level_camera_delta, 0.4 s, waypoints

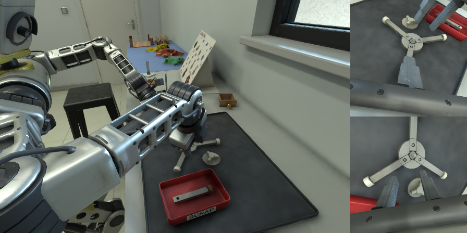R 37 357 397, 12 93 34, 53 -36 77, 42. L -29 361 511, 58 55 -60, -72 0 -70, 0. Base. Camera 414, -2 53 85, 100 4 0

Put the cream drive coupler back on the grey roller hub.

R517501498479404474504 L500500500
